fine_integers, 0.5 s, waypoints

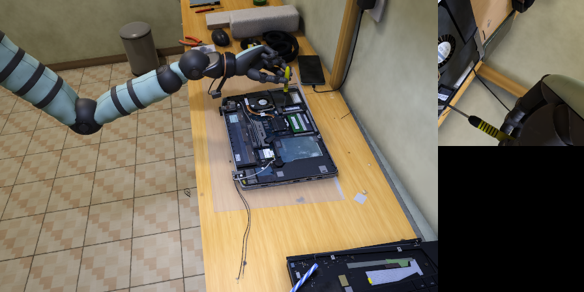R 709 -2 126, 78 -60 -18, 60 80 -2, 4, tips 15 36 124, 21 55 125, 5 55 125, -12 43 56, -28 40 51. Base. Camera 495 -667 610, 2 69 -73, 99 -12 -8
70939,-172,12623,5498,16875,-4937,396,1485,3610,12365,2114,5519,12514,500,5493,12536,-1178,4298,5614,-2775,4015,5057,0,0,0

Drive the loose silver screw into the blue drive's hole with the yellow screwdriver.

71015,-137,12465,5142,17062,-4533,0,2002,6848,10756,1917,3562,11552,500,3856,11531,-1168,4282,5691,-2774,4018,5051,0,-14,0
